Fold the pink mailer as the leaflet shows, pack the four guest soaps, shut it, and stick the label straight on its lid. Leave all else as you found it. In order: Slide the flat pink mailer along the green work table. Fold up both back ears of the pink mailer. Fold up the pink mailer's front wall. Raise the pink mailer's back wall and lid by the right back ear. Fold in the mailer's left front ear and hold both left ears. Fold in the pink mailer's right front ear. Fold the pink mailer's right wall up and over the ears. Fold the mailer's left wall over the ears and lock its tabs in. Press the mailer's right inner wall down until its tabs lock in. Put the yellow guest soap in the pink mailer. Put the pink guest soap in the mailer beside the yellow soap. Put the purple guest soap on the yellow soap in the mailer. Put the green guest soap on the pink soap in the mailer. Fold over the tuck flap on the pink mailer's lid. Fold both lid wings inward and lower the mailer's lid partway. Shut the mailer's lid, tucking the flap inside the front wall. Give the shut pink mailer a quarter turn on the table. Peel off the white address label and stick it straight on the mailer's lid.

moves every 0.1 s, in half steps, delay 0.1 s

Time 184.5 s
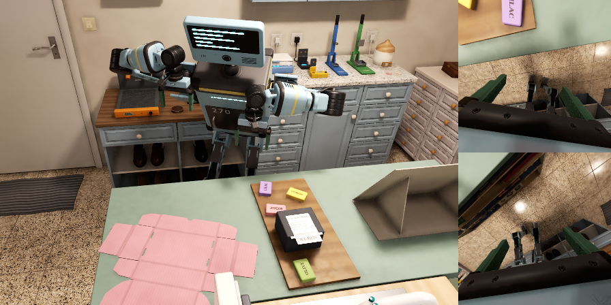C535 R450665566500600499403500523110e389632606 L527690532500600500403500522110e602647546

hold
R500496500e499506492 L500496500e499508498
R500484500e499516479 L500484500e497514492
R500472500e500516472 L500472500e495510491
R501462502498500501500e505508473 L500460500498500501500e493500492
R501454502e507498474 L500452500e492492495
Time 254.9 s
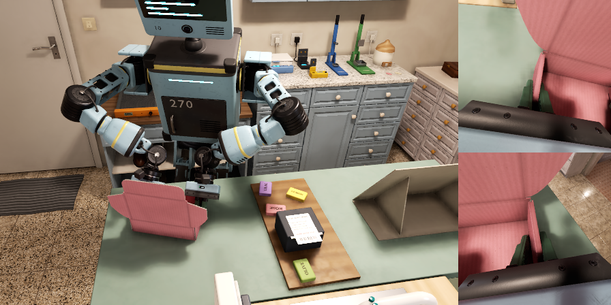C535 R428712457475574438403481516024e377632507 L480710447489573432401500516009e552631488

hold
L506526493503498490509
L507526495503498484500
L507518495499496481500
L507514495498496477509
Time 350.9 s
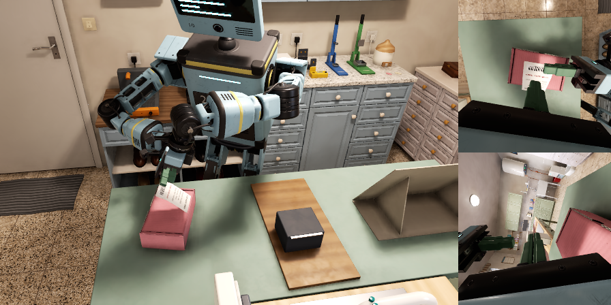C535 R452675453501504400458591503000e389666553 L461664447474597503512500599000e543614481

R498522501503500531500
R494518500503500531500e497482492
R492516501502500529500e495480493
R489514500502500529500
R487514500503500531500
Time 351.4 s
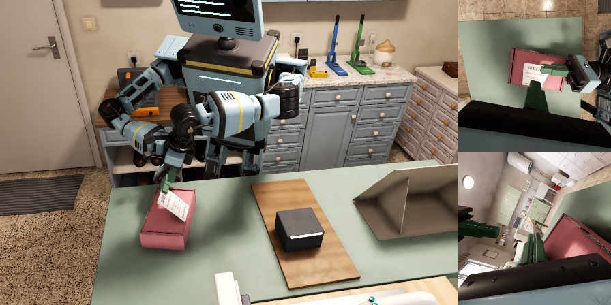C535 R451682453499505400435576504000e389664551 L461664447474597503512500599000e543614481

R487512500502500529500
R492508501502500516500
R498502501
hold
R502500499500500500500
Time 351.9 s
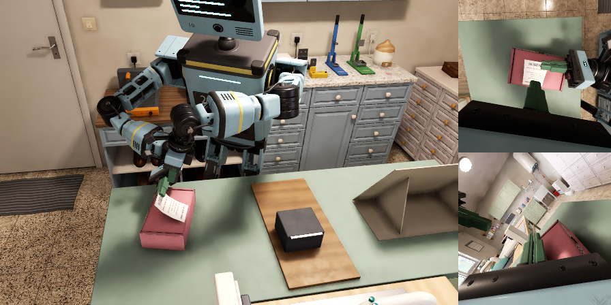C535 R449684453498507400421562506000e389662550 L461664447474597503512500599000e543614481

R500500500
hold
L500506500
L507540502
L512576504
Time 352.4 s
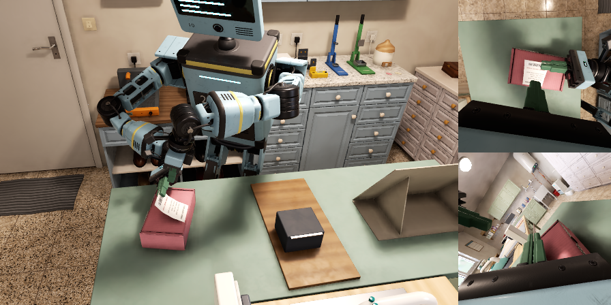C535 R449684453498507400421562506000e389662550 L461665447474597503512500599000e543614481

L514594503
L513592502e516538490
L512592504e512536493
L512586504e511540494
R504498501 L510562503e506530498
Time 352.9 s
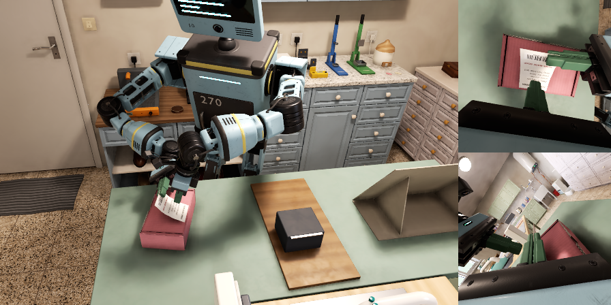C535 R449684453498507400421562506000e389662550 L464689448475597503512500599000e548625478

R506502500 L503540503
R506500500500502500500 L500524500
R506504500 L500526500
hold
L502514499
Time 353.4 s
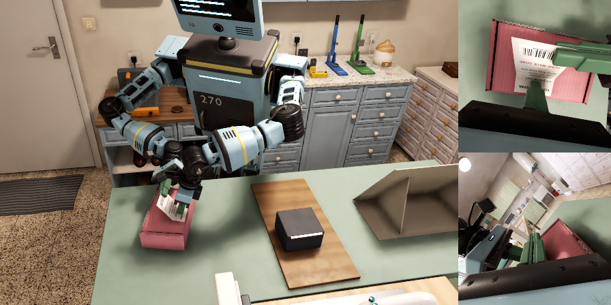C535 R451685453497507400421562506000e390662549 L465699449474597503512500599000e548630478

hold
R498496501
R498496501500500500513
hold
hold
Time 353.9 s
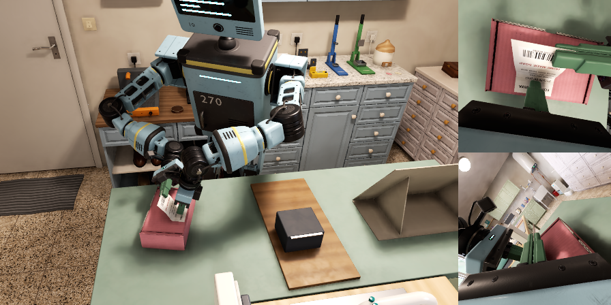C535 R451685453497507400421562507001e390663549 L465699449474597503512500599000e548630478

hold
R498498501 L500510500
R485488516
R471480532500500500496
R466494540506500498500
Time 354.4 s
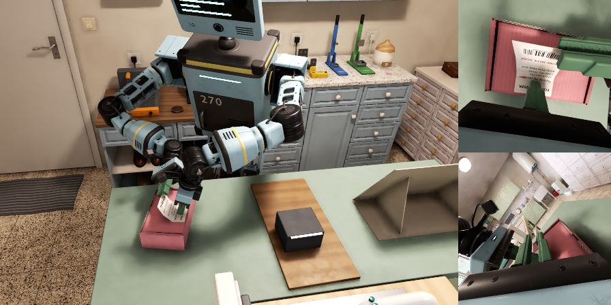C535 R450683455497507400421562507013e388662551 L465700449474597503512500599000e548631478

R468518541514500497496
R475538537519500495500e472490529
R484548531518498496497e480496522
R502550518511498496500
R517552506
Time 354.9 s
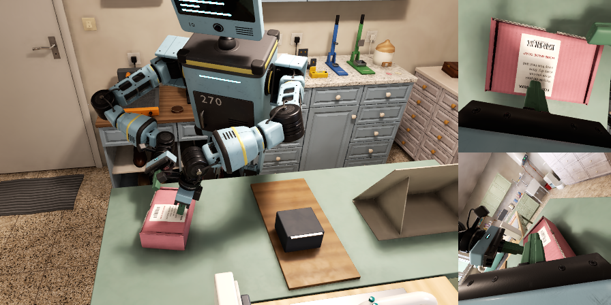C535 R443687465498518402423563513000e380659559 L465700449474597503512500599000e548631478

R516542498
R506530498 L494510500
R500516500 L456508503
L413508506
R500510500 L390508508e388520537
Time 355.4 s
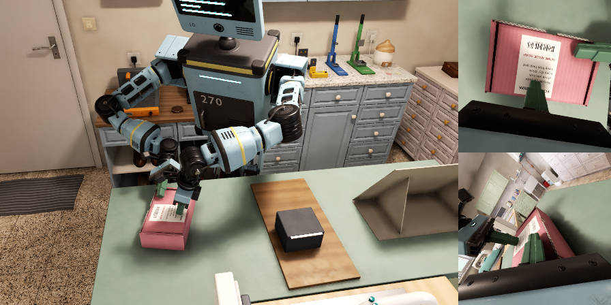C535 R445697467498520402424563514000e383665559 L462700448475597503512500599000e544631478

L394506507e379522549
L429506492501500502500e406524545
L468504471
L493504458
L520504467
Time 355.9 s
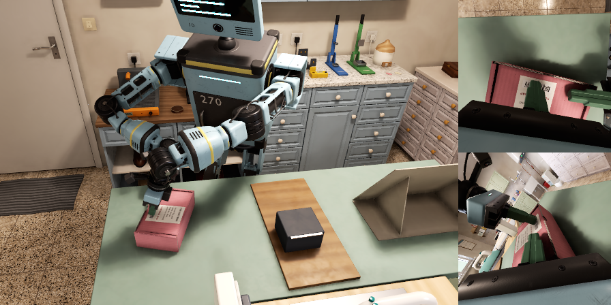C535 R444697466498519402424563514000e383665559 L442700447475597504512499599000e518637489

L542502482
L559502487
L563502492
L580502492e595478463
L592504496e605476466
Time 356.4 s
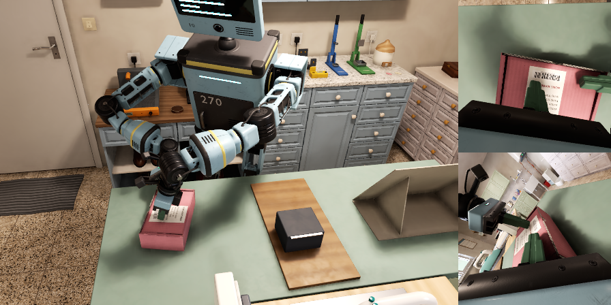C535 R445697466499519402424564513000e383665559 L452700443474596503512500599000e530636483

L569504519e583480478
L534504545e553482489
L511506560
L495506562
L455506544
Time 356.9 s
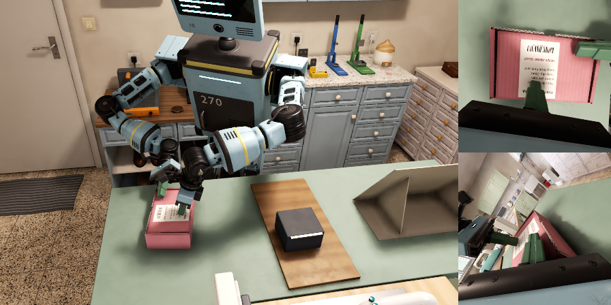C535 R445697467499520402424563513000e383665559 L466700450474596502512501599000e550630477

L413506523
L390506513e390516530
L395506509
L436504506
L478502504
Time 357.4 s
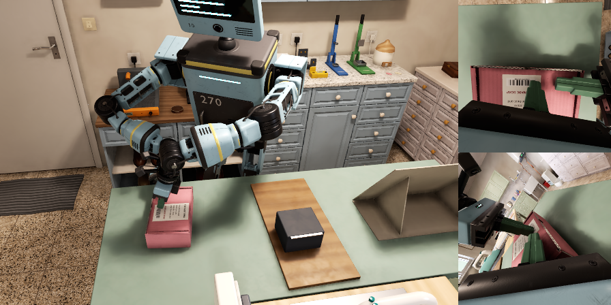C535 R445697467498520402424563514000e383665559 L448700456475597503512500599000e529633483

hold
hold
R504512499 L496506495
L494508489
R504514499 L495510470
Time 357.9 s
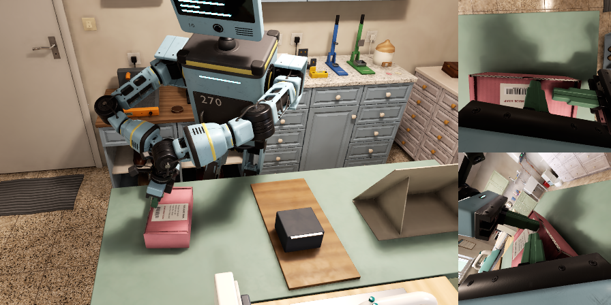C535 R444698467498520402424563514000e383665559 L442700457475597503512500599000e526634485

L498510449
L500510436
L501510438
L511510460
L523508487
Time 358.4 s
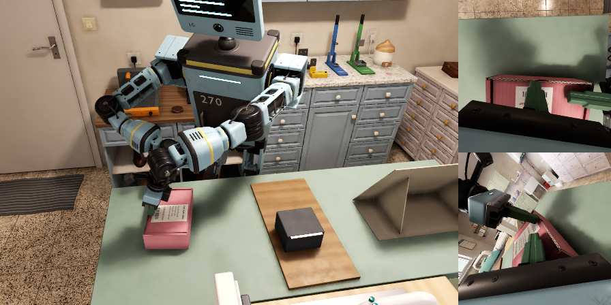C535 R445697466498519402424563514000e383665559 L441700447474596505513498599000e517638490

R501514504504500501500 L536508506
L547506519e577476461
L550506526e571474468
L535506519
hold
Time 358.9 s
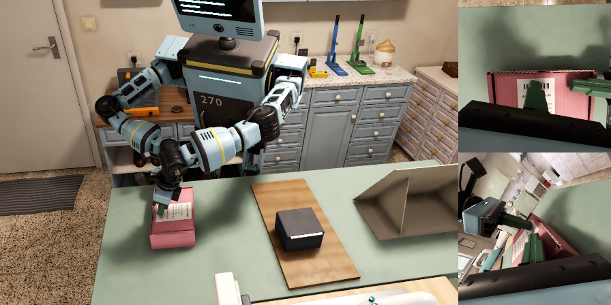C535 R446697466499519402424563513000e383665559 L449700448473596502512501599000e532634482

hold
hold
R487484505503502501510 L513464502501500497510
R478456510503502501529e477464508 L526422501501500497534
R465450519 L546402498
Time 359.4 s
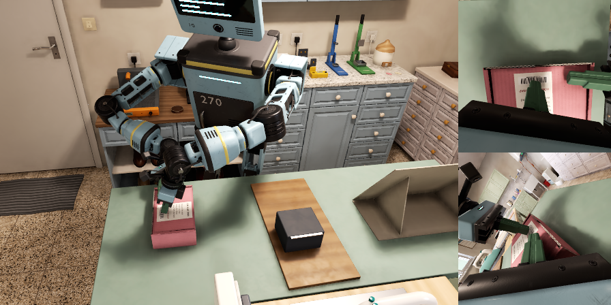C535 R445697467499520402424563514005e382665559 L453698450474597503512500599000e536632481

R452468532502500499531 L568416500500500500540
R445480537 L575426500500500500531e580452492
R448480532 L570430500502500499500e570454498
R467490521 L542458499
L513490500
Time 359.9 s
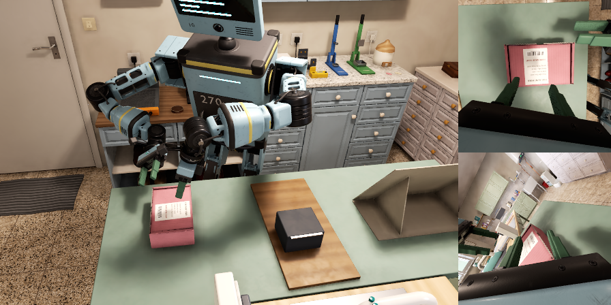C535 R432687475499521402424563515050e372655571 L469674450474597502512501599060e555617478

hold
R499502498 L499502498
hold
hold
hold
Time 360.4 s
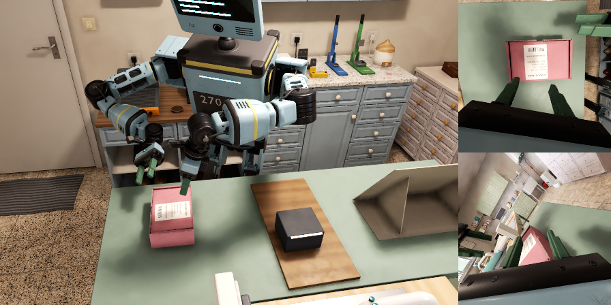C535 R431687476499521402424563515050e371655572 L471672450474597503512500599060e556616478

hold
R500504500 L499504498
hold
hold
hold
hold
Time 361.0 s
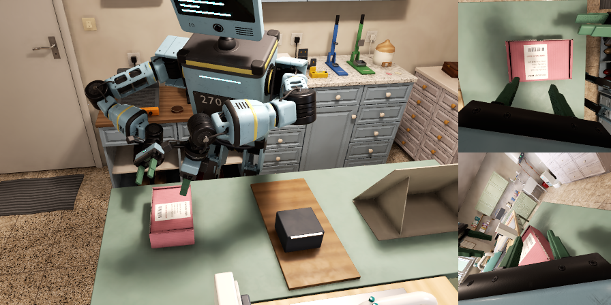C535 R431687476499521402424563515050e371655572 L471673450474597503512500599060e556616478

hold
hold
hold
hold
hold
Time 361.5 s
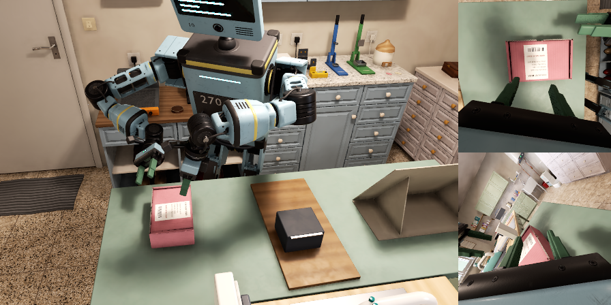C535 R431687476499521402424563515050e371655572 L471673450474597503512500599060e556616478

done
